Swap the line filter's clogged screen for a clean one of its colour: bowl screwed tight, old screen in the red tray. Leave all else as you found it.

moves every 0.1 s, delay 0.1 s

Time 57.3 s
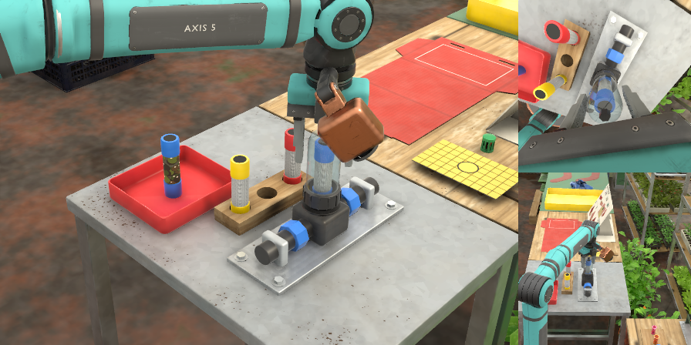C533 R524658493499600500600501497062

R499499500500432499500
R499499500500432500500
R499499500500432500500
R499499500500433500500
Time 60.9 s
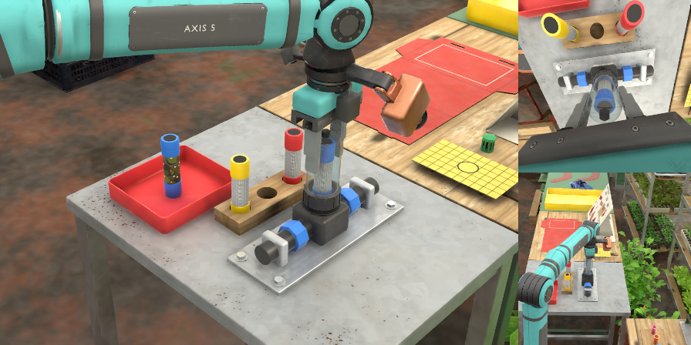C533 R524658493500600500571500570049

R499499500500568500500
R499499500500568500500
R499499500500568500500
R499499500500568500500
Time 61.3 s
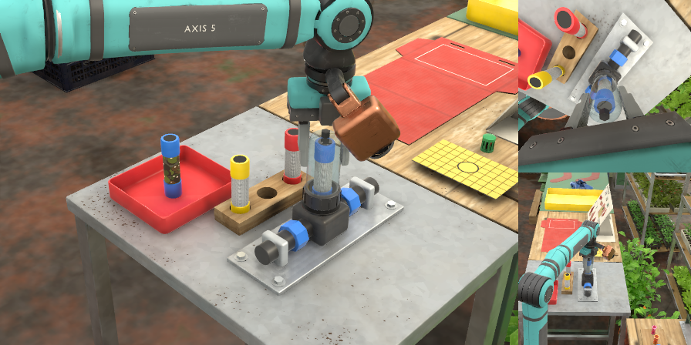C533 R524658493500600500599500486049

R499499500500566500500
R499499500500554500500
R499499500500539500500
R499499500500521500500
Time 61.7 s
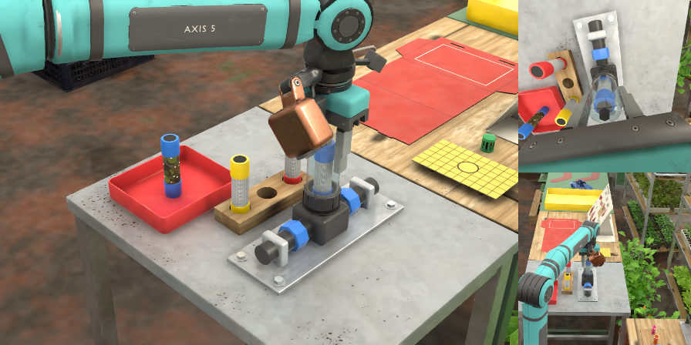C533 R524658493500600500569500427049

hold
R499499500500503500500
hold
hold
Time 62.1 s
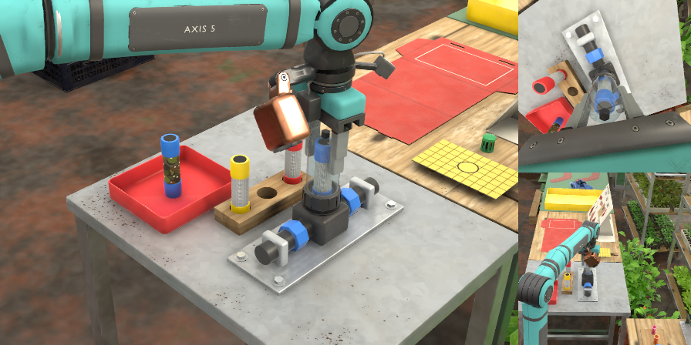C533 R524658493500600500554500416049

R499499500500491500513
R499499500500480500500
R499499500500461500500
R499498500500447499500
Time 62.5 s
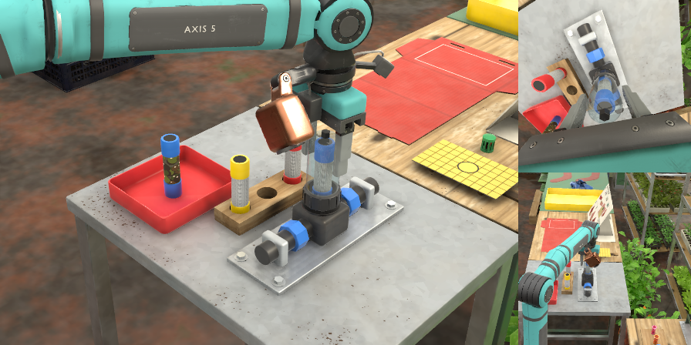C533 R524658493500600500561500421062

R499498500500437499500
R499499500500433499500
R499499500500432500500
R499499499500432500500
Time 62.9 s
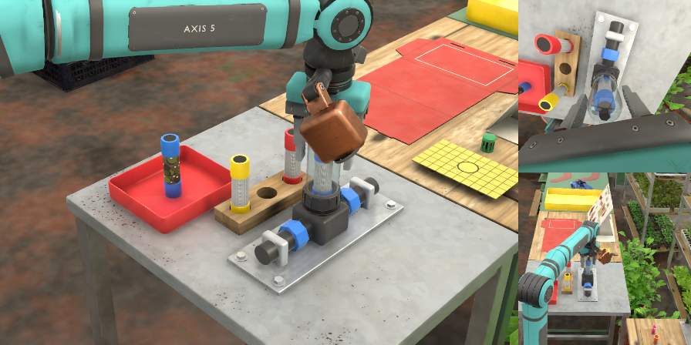C533 R524658493500600500597500477062

R499499499500432500500
R498499499500432499500
R498499500500432499500
R498498500500433499500
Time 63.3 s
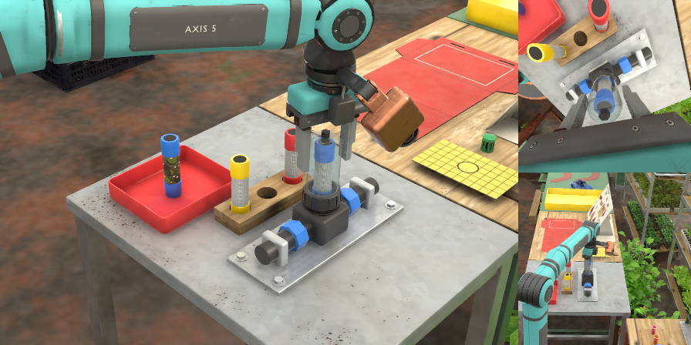C533 R524658493500600500583500555062

R499499500500433500500
R499499500500433500500
R499499500501432500500
R499499500501432500500
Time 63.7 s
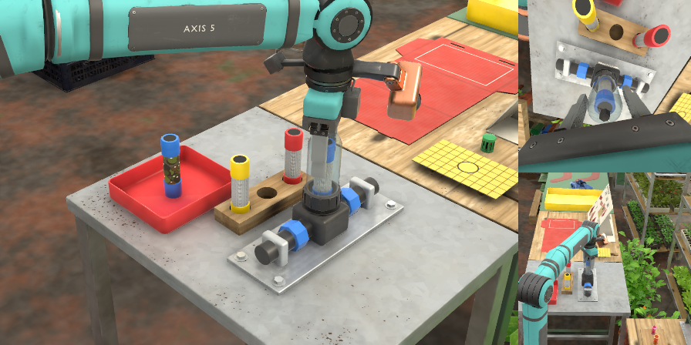C533 R524658493500600499518500598062

R499498499501432500500
R499499499500432500500
R499499500500432500500
R499499500500433500500
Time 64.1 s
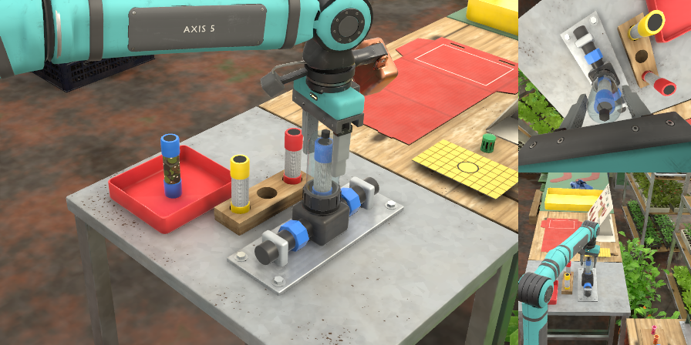C533 R524658493500600500433500574062

R499499500500433500500
R499499500500433500500
R499499500500432500500
R499499500500435500500
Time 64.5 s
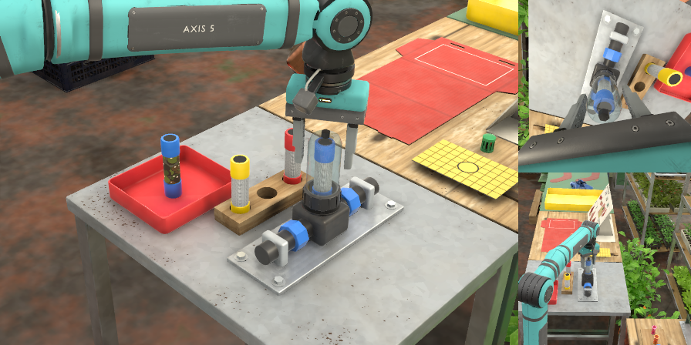C533 R524658493500600500401500513062

R499498500500451500500
R499498499500470500478
R499498500500490500500
R499499500500506500500
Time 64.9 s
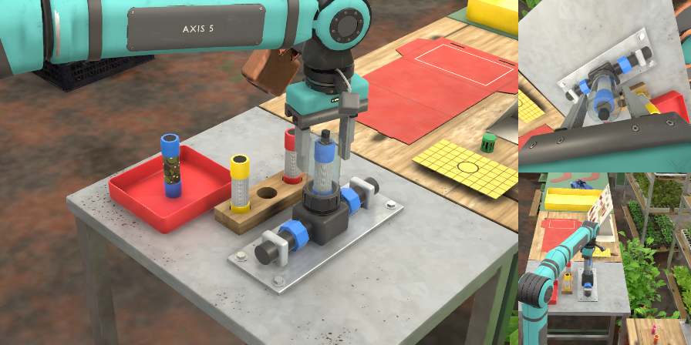C533 R524658493500600500414500450050

R499499499500529500500
R499499499500549501500
R499499499500563501500
R499499499500567500500
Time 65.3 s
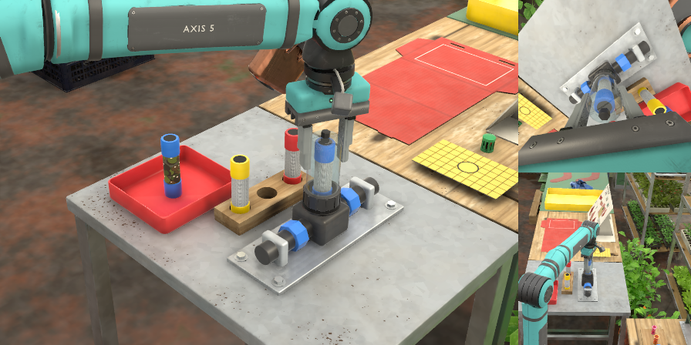C533 R524658493500600500404500474050

R499499500500568500500
R498499500500568500500
R498499500501569500500
R498499500501568500500
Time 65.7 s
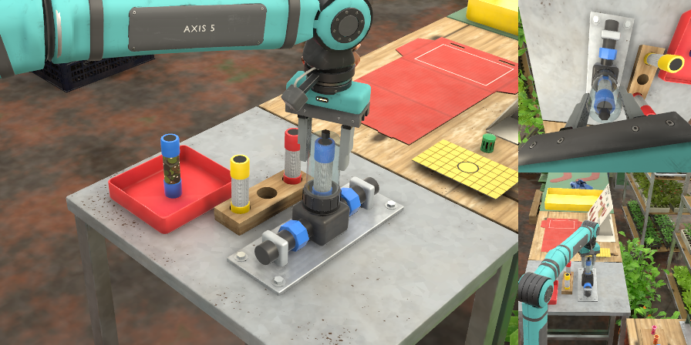C533 R524658493500600500420501560050

R498499500501568500500
R498499500501568500500
R498499500501568500500
R498499500501568500500
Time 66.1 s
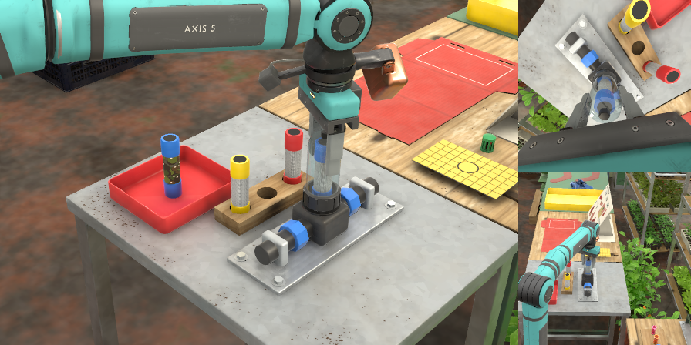C533 R524658493500600500478500598050

R498499500501568500500
R498499500501568500500
R498499500500568500500
R498499500500568500500
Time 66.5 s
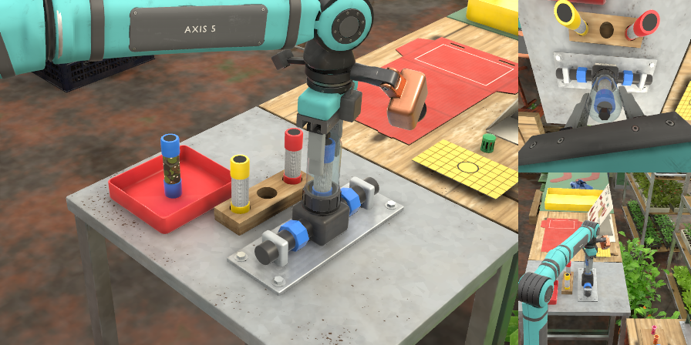C533 R524658493500600500556500583050

R498499500500568500500
R499499500500568500500
R499499500500568500500
R499499500500568500500
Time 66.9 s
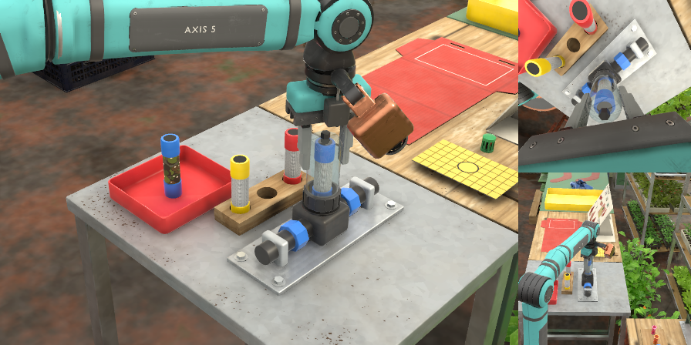C533 R524658493500600500599500517050

R499499500500568500500
R499499500500565500500
R499499500500554500500
R499499500500539500500
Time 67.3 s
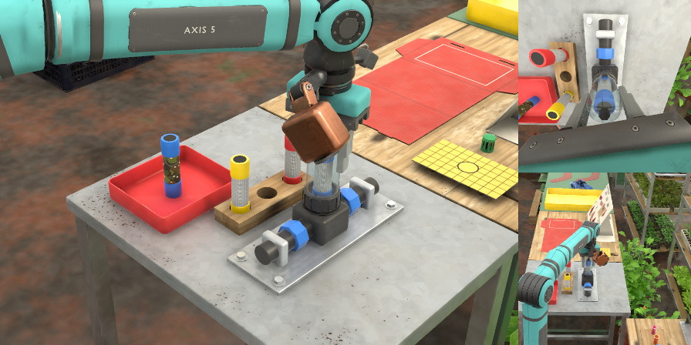C533 R524659493500600500580500440050

R499499500500522500500
hold
hold
hold
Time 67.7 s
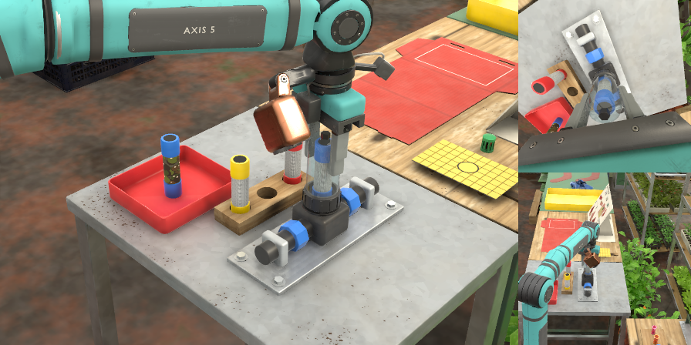C533 R524659493500600500554500416050

R499499500500491500512
R499499500500480500500
R499499500500462500500
R499499500500447500500
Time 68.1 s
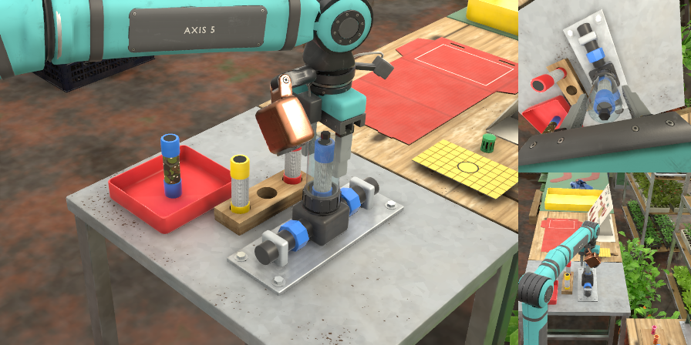C533 R524659493500600500561500421062

R499499500500437499500
R499499500500434499500
R499499500500433499500
R499499500500433500500
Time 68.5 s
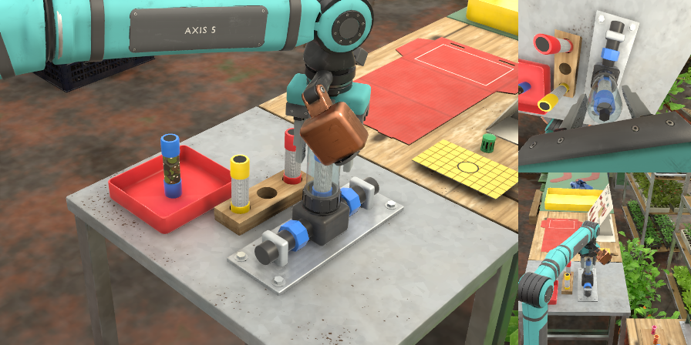C533 R524659493500600500599500486062

R499499500500432500500
R499498499500432499500
R498498499500432499500
R498498499500433499500
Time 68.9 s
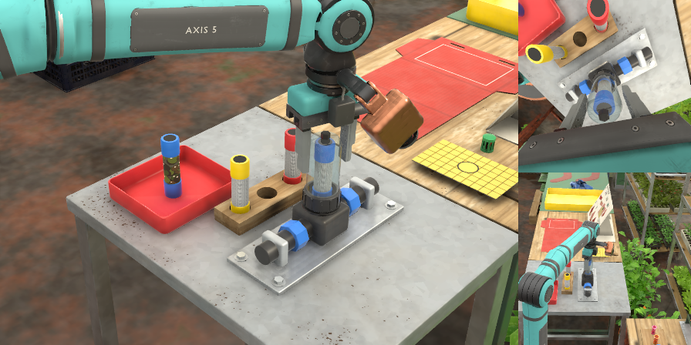C533 R524659493500600500578500563062

R499499500500433500500
R499499500500433500500
R499499500501433500500
R499499500501433500500
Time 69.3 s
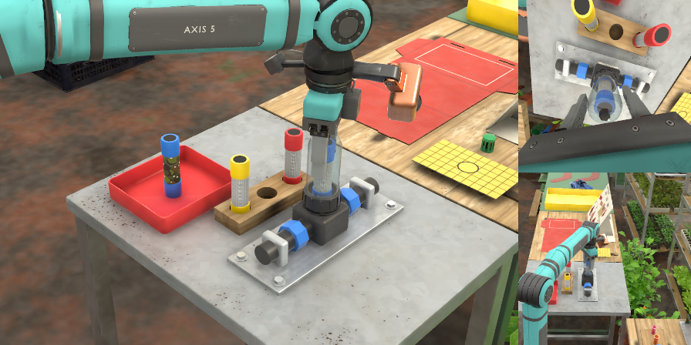C533 R524659493500600499509501600062

R499499500501432500500
R499499500500432500500
R499499500500432500500
R499499499500433500500
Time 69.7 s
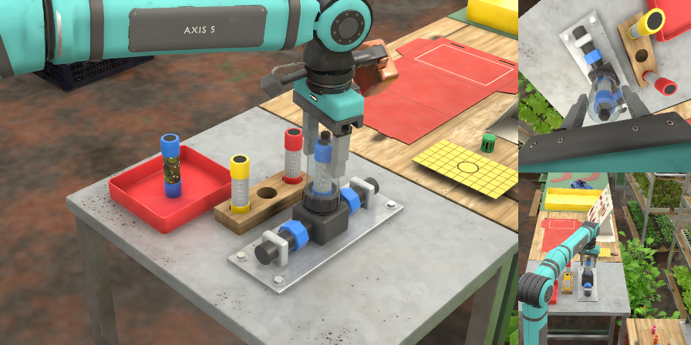C533 R524659493500600500442500581062

R499499499500437500500
R499499500500453500500
R499498500500473500478
R499499500500492500500
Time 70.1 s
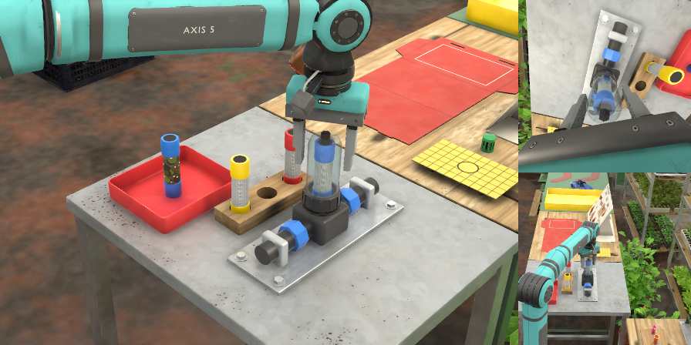C533 R524659493500600500401500516062

R499499500500508500500
R499499500500530500500
R499499500501550500500
R499499500501563500500
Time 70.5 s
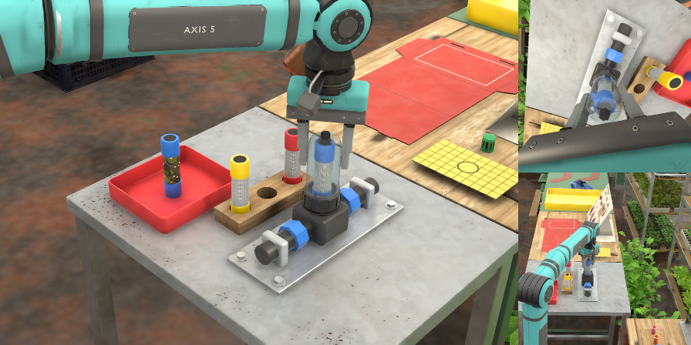C533 R524659493500600500403500523050

R499499500500567500500
R499499500500568500500
R499499500501568500500
R499499500501568500500
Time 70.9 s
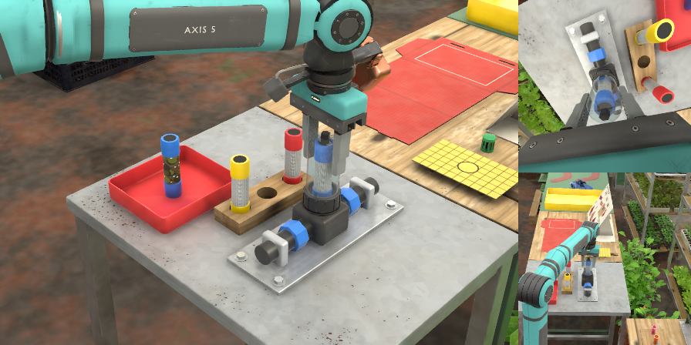C533 R524659493500600500446500584050

R499499500500567500500
R499499500500567500500
R498499500500567500500
R499499500500568500500
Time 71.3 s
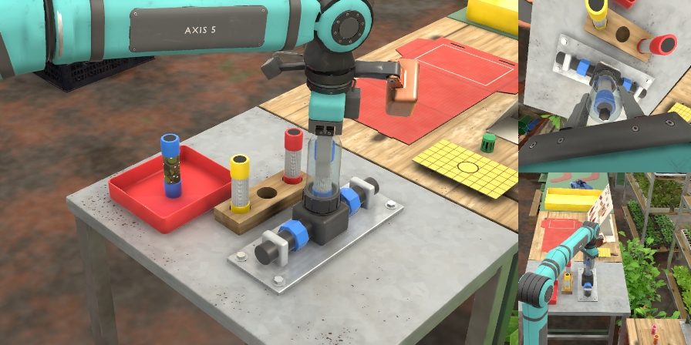C533 R524659493500600500524500597050

R499499500500568500500
R499499500500567500500
R499499500500567500500
R499499500500567500500
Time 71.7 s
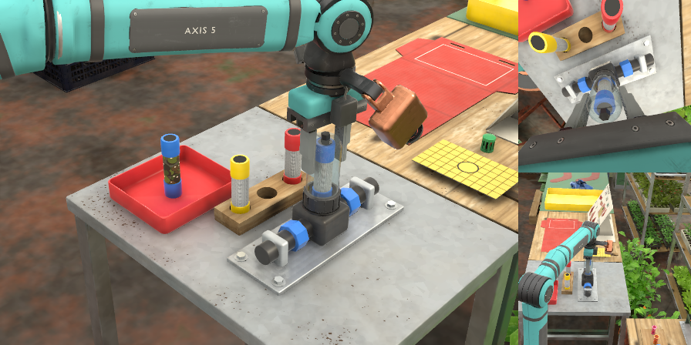C533 R524659493500600500587500550050

R499499500500568500500
R499499500500568500500
R499499500500568500500
R499499500500563500500
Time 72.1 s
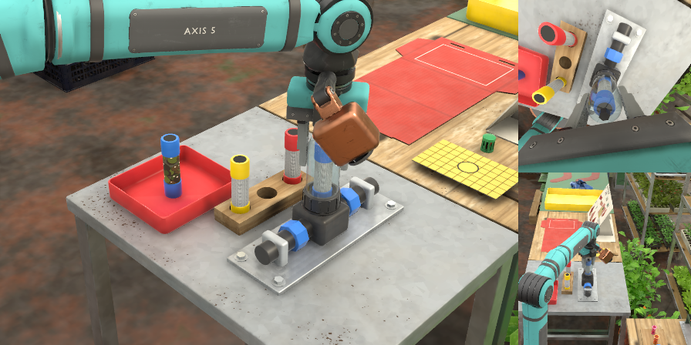C533 R524659493500600500593500462050

R499499500500551500500
R499499500500536500500
R499499500500521500500
hold
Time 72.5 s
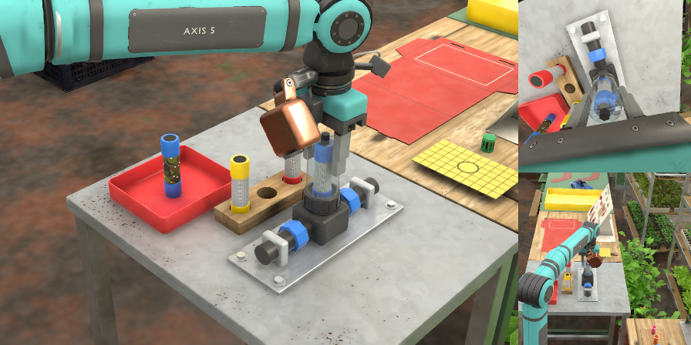C533 R524659493500600500561500421049

hold
hold
R498499500500504500523
hold
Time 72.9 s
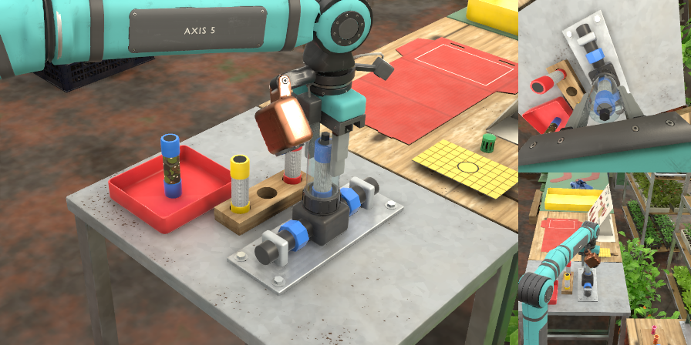C533 R524659493500600500556500417049

hold
hold
hold
R499495499
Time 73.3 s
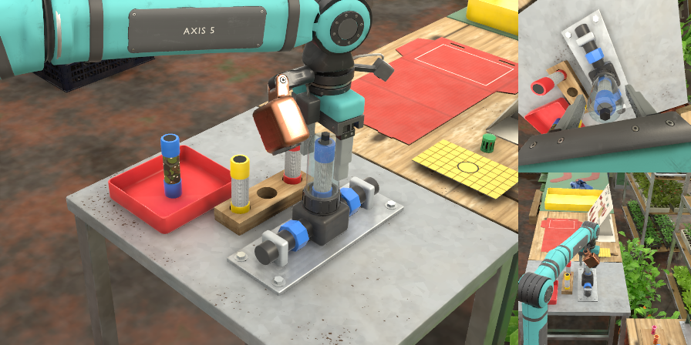C533 R524659493500600500554500416072

R499490499500500500504
R499480500
R499469500500500500505
R497456499
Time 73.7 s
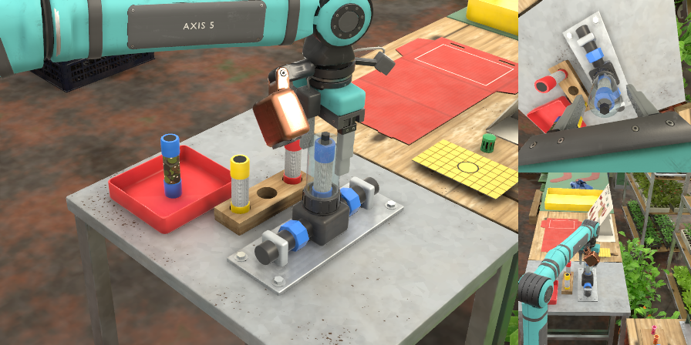C533 R524655493500600500554500416081

R493448497500500500505
R486445495502494494500
R479447492505486485503
R475452491506476475500
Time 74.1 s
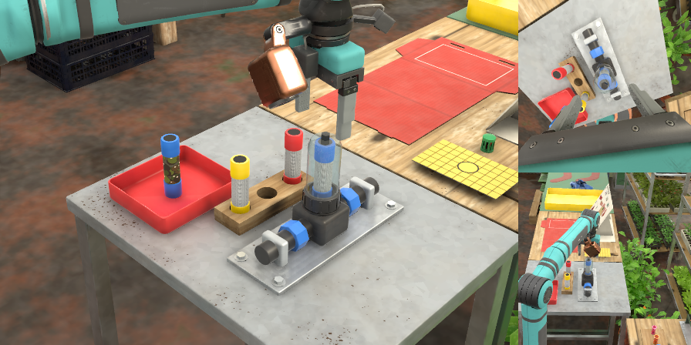C533 R522639492503600501556499417089

R475459491506471468500
R482469494503473469500
R488479496502480474500
R494488497500488484500
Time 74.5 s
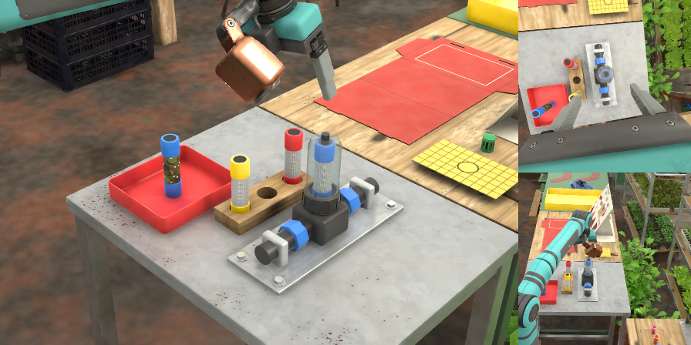C533 R514625490534593513576480438089

hold
hold
hold
R498498500
hold
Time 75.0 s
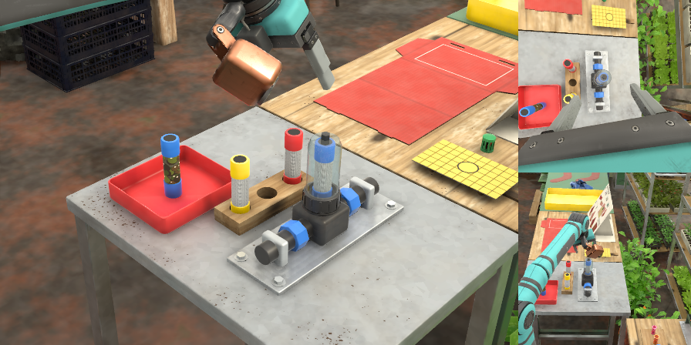C533 R513623489542589516578473444089

hold
hold
hold
hold
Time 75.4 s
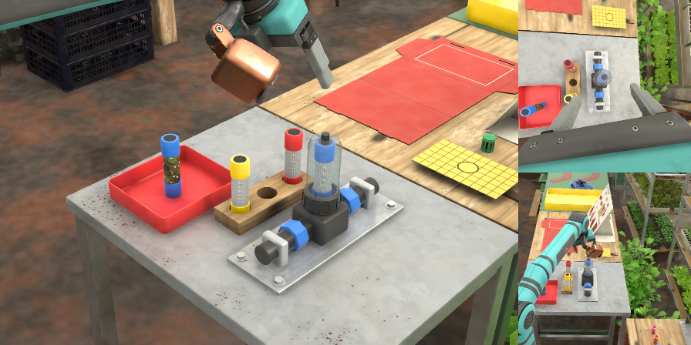C533 R513623489542589515578473444089

hold
hold
hold
hold
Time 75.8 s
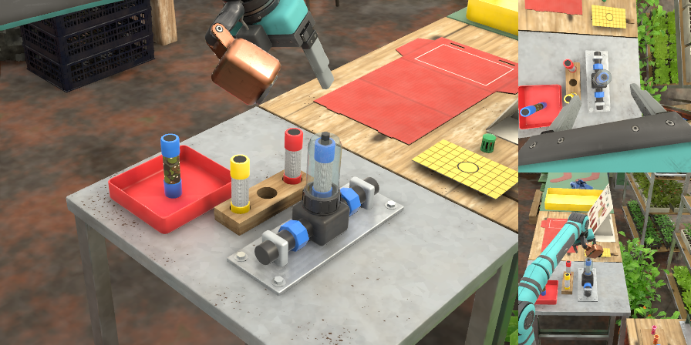C533 R513623489542589515578473444089

hold
hold
hold
hold
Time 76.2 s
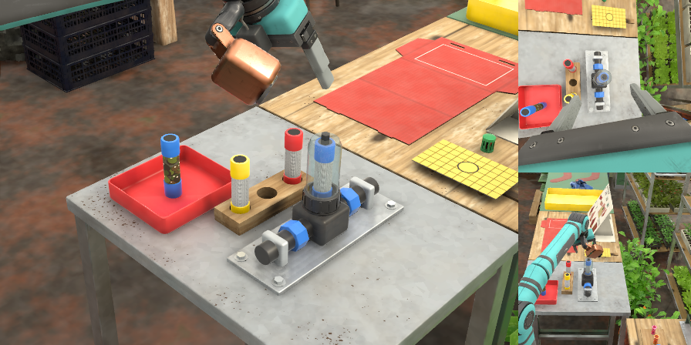C533 R513623489542589515578473444089

done
